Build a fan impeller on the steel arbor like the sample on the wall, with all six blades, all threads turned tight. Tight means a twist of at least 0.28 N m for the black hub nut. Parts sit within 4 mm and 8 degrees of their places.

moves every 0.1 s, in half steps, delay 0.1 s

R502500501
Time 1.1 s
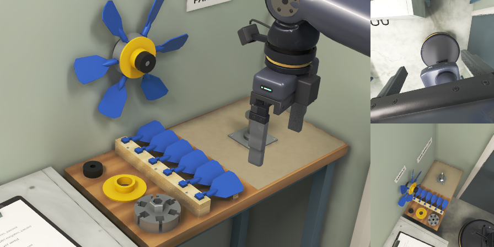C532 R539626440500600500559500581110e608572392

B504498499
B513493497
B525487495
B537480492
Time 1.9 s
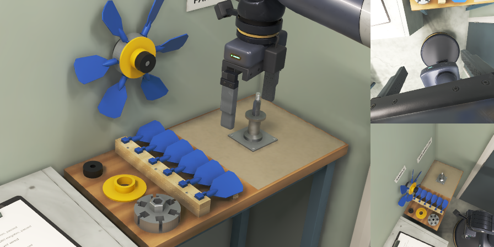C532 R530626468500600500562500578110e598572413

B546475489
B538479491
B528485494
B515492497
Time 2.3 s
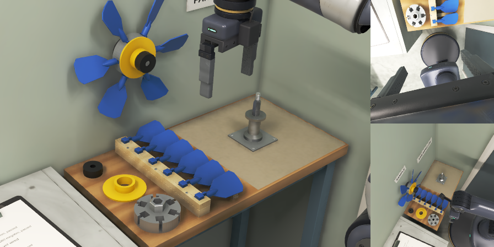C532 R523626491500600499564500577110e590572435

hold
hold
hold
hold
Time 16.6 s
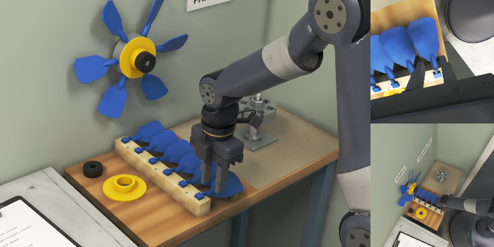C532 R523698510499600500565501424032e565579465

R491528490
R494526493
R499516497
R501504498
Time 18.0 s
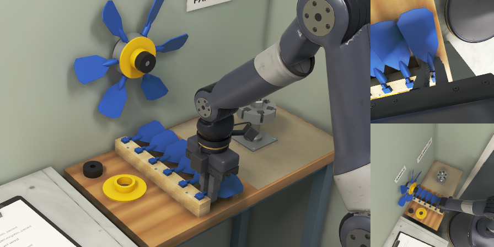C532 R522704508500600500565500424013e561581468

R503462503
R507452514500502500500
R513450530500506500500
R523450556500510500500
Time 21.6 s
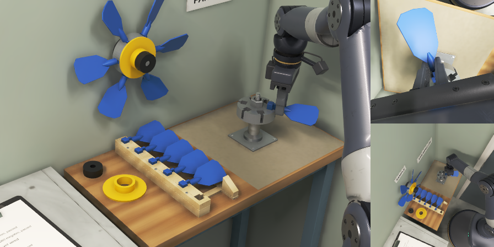C532 R566687573500600501466501406013e579593496

R501518498
R501510498
hold
hold
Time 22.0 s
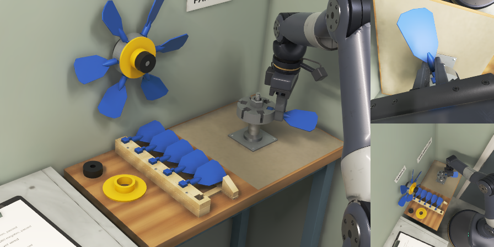C532 R566691573500600501466501406013e579594497

R500500500500500500517
hold
hold
hold
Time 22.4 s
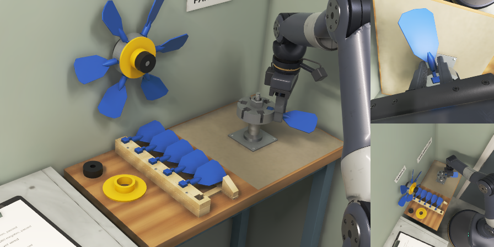C532 R566691573500600501466501406027e579594497

hold
hold
R501488498
R501472498
R495458491500496500500
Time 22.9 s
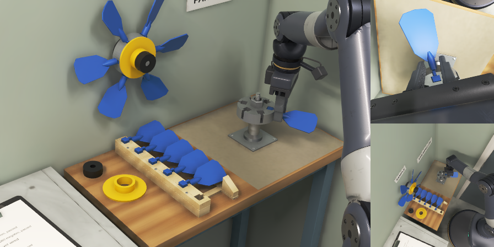C532 R566689573500600501466501406030e579594497

R484456478500490500500
R464468458500478500500
R442488437500466500500
R431506424500458500500
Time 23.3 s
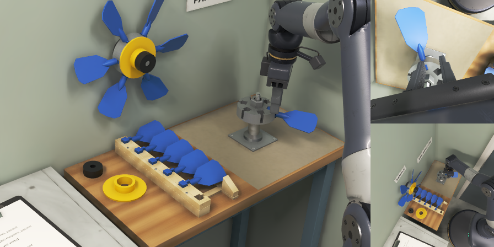C532 R560682567500600501477501403030e578590491

R428514420500454500500
R430516421500454500500
R428518420498456499500
R429518423497456501500
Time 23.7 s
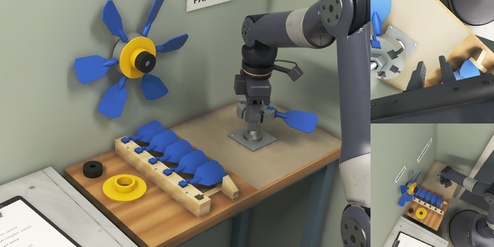C532 R544685550500600501511501401030e572584482

R429518423499456502500
R429518423499456502500
R430518421500456500500
R434520427500460500500
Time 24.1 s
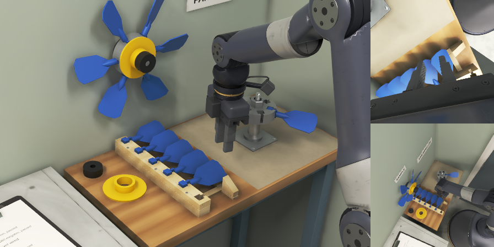C532 R528689533500600501544501410030e567582475

R440522437497466501500
R456526452497474501500
R472530470499486502500
R488526484500494500500
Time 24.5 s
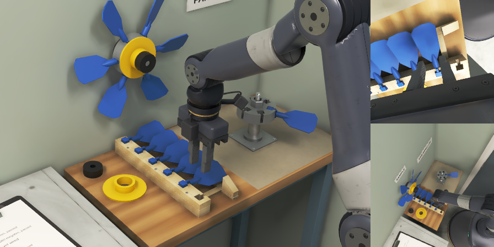C532 R516695521500600500563500423030e561583471

hold
hold
hold
hold
hold
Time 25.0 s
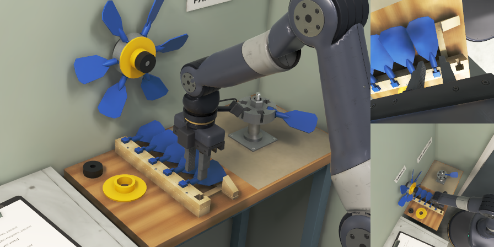C532 R515697520500600500564500423030e559584472

R502500501
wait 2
R502498501
hold
R500500500
R498512495
R495524491
R492530492
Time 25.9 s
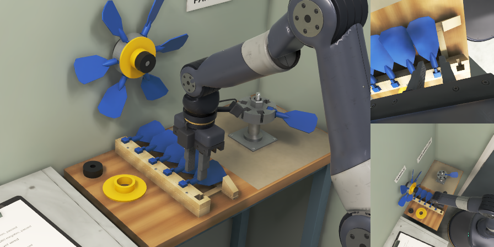C532 R515698520500600500564500423030e558584472

R494528493
R498516495
R501504498
hold
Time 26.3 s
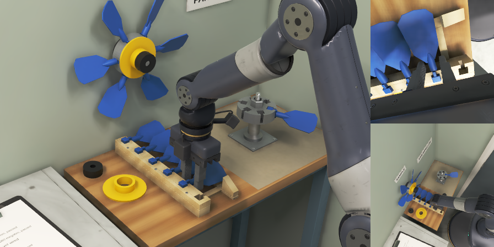C532 R513704518500600500564500423030e555586474

R502500501500500500470
hold
hold
hold
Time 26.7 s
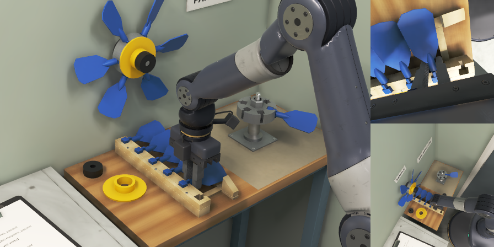C532 R513704518500600500564500423016e555586474

R502498501
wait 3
R503480499
R504462502
R512454512
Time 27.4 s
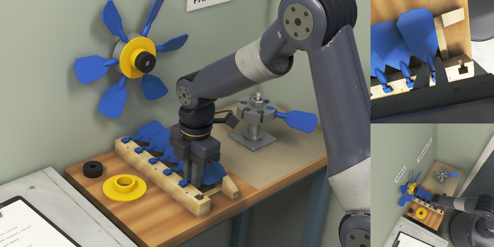C532 R513702518500600500564500423013e556586473

R521454527
R537452551
R552456571
R559460580
